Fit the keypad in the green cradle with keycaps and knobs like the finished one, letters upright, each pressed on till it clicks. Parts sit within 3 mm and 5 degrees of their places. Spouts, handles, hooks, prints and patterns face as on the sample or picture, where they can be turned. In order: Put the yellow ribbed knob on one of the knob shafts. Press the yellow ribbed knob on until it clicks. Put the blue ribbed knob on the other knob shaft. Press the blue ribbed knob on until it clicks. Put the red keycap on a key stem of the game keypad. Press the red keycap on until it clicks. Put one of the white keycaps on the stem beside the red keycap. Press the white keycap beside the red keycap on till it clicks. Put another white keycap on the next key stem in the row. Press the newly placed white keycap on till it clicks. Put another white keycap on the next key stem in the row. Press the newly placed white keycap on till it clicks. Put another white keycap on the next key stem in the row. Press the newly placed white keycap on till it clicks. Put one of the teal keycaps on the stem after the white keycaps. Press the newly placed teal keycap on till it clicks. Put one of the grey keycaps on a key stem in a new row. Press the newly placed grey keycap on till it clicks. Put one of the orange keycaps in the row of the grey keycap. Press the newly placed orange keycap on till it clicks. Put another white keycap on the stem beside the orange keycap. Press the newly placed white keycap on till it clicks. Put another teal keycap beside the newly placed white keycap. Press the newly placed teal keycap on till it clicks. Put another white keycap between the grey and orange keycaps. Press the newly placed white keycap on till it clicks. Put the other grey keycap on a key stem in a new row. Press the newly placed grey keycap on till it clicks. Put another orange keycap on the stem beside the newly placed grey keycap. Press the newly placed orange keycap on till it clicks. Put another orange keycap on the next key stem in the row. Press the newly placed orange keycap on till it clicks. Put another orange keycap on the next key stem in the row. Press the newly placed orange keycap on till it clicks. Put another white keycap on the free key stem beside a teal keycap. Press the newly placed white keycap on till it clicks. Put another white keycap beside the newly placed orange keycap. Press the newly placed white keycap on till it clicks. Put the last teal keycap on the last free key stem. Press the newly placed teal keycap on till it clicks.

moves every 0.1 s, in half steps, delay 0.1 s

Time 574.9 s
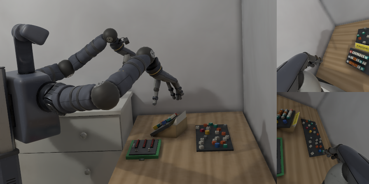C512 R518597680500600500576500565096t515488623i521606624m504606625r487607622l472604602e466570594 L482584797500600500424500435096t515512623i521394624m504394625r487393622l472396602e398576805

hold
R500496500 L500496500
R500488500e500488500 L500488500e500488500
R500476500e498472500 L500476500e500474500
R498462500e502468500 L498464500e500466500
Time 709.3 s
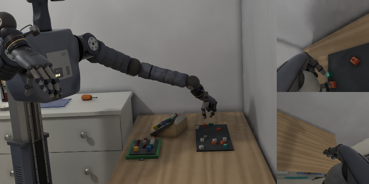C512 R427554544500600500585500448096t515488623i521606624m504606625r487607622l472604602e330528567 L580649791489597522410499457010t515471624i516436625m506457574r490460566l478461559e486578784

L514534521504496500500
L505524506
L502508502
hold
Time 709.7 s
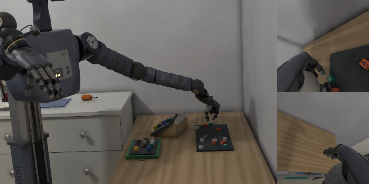C512 R427554544500600500585500448096t515488623i521606624m504606625r487607622l472604602e330528567 L582653794488597523411499455010t515471624i516436625m506457574r490460566l478461559e489581779

hold
L500510500
L500520500
L500524500
L502522500
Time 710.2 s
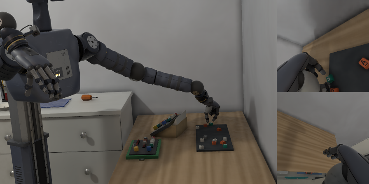C512 R427554544500600500585500448096t515488623i521606624m504606625r487607622l472604602e330528567 L581656794488597523411500455010t515471624i516436625m506457574r490460566l478461559e489583777

hold
L500504500
hold
hold
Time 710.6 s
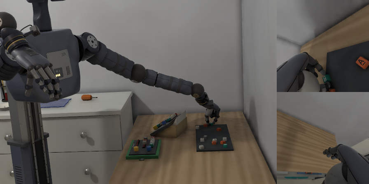C512 R427554544500600500585500448096t515488623i521606624m504606625r487607622l472604602e330528567 L582659794488597523411500455010t515471624i516436625m506457574r490460566l478461559e490584775

hold
Lt500496500i500503500
Lt500495500i500504500
Li500504500
Lt500501500i500501500
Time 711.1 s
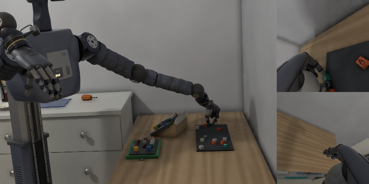C512 R427554544500600500585500448096t515488623i521606624m504606625r487607622l472604602e330528567 L582659794488597523411500455005t515468624i515438626m506457574r490460566l478461559e490584775

Lt500497499i500503499m500500499r500500498
Lt501497499m500500497r500500497l501500498
L500496500t501496499r500500497
L498478498m500500497r500500497l500500498
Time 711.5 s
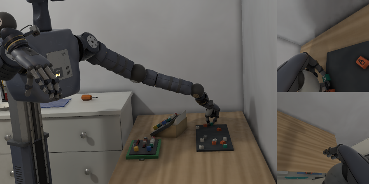C512 R427554544500600500585500448096t515488623i521606624m504606625r487607622l472604602e330528567 L582658794488597523411500455005t515468624i515439625m506456572r490460564l479461558e490584776

L496456496500504500500i500503499r500499498l500500498
L484446477500526500500m500500498e471456564
L466450451500552500500
L450470426500576500500
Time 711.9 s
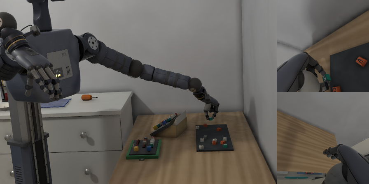C512 R428554544500600500585500448096t515488623i521606624m504606625r487607622l472604602e330528567 L578648789493596526404500473005t515468624i516439625m506456570r490459562l479461556e484575788

L440488407498592502500
L436500400498598502500
L438502404498594502500
L450502426498576502500
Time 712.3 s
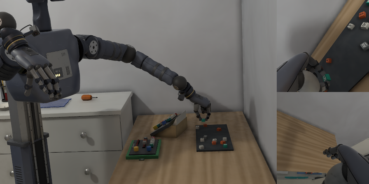C512 R427554544500600500585500448096t515488623i521606624m504606625r487607622l472604602e330528567 L566647769511596525409500541005t515468624i516439625m506456569r490459562l479461556e479557798

L466500449498556502500
L471502459498544500500
L473500462498542500500
L473500462498542502500
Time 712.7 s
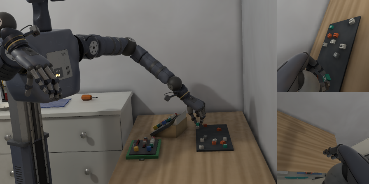C512 R427554544500600500585500448096t515488623i521606624m504606625r487607622l472604602e330528567 L559647759518597519430499571005t515468624i516439625m506456569r490459562l479461556e480551799

L475498462500540500500
L473500462500540500500
L473500464500540500500
L473500464498540500500
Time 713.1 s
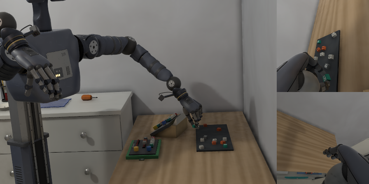C512 R427554544500600500585500448096t515488623i521606624m504606625r487607622l472604602e330528567 L554647751523597513454499589005t515468624i516439625m506456569r490459562l479461556e480551799

L465500457498550500500e484532505
L444500445500574500500
L425502441500592500500
L415500443500600500500
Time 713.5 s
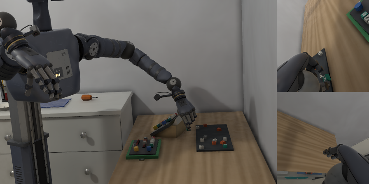C512 R427554544500600500585500448096t515488623i521606624m504606625r487607622l472604602e330528567 L542647739526597499504500600005t515468624i516439625m506456569r490459562l479461556e477559799

L404500450500604500500
L399500459500602502500t499496499
L396500467500600502500
L394500471500600500500
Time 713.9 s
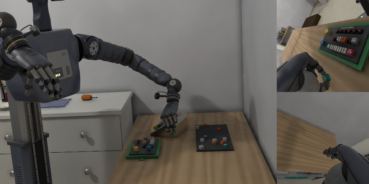C512 R427554544500600500585500448096t515488623i521606624m504606625r487607622l472604602e330528567 L520647729518596481572500570005t514468624i516439625m506456569r490459562l479461556e477566797

L394500471502600500500
L396500471502598500500
L410506474502588500500
L437518481502560502500
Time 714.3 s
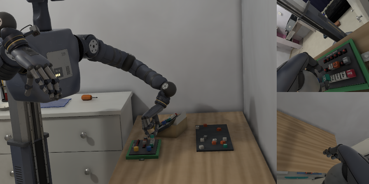C512 R427554544500600500585500448096t515488623i521606624m504606625r487607622l472604602e330528567 L500647724504596474599499513005t514467624i515439625m506456569r490459562l479461556e478571794

L467526489502534502500
L486518497
hold
L500500500500500500500
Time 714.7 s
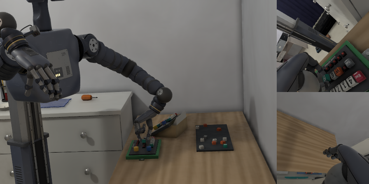C512 R427554544500600500585500448096t515488623i521606624m504606625r487607622l472604602e330528567 L493651722497597474600500491005t514467624i515439625m506456569r490459562l479461556e479578790

hold
L500502500t501496499
L500508500500496500500
L500512500500494500500
L500512500
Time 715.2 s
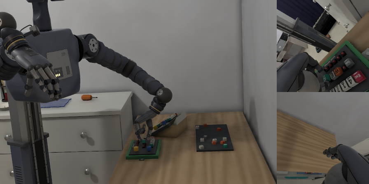C512 R427554544500600500585500448096t515488623i521606624m504606625r487607622l472604602e330528567 L493652722498597474600500492005t514467624i515439625m506456569r490459562l479461556e479579789

L500512500
L500510500
L500508500
hold
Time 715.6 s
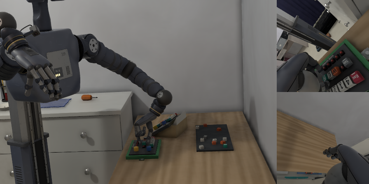C512 R427554544500600500585500448096t515488623i521606624m504606625r487607622l472604602e330528567 L493654721498597474600500493005t514467624i515439625m506456569r490459562l479461556e478580789

hold
Lt501497500
Lt500499500i500501500
Lt500501500i500499500
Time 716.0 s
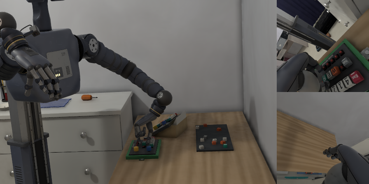C512 R427554544500600500585500448096t515488623i521606624m504606625r487607622l472604602e330528567 L493654721498597474600500493005t514468624i515439625m506456569r490459562l479461556e478580789

Lt500502500i500498500
Lt500503500i500497500
L500498500t500504500i499496500
L500488500502500500500t500508500i499492500m500500502r500500501l500500501
L498478500t501507500r500500502l500500502
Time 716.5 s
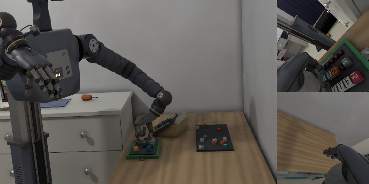C512 R427554544500600500585500448096t515488623i521606624m504606625r487607622l472604602e330528567 L493653722498597475600500493013t514473624i515434625m506456570r490459562l478461556e479580789

L492478499510500497500i500495500m500501503
L484482497520500498500m500500502r500500502l500500502
L476490494528500498500m500500502r500500502
L475496492530500497500
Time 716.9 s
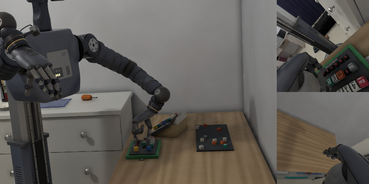C512 R427554544500600500585500448096t515488623i521606624m504606625r487607622l472604602e330528567 L490650721500599488600499493020t515478624i515429625m506457573r490459565l478461558e480580788

L477502492528500496500m500500501r500501501l501500501
L480506494524500498500m500500501
L488514499514500499500
L496518502
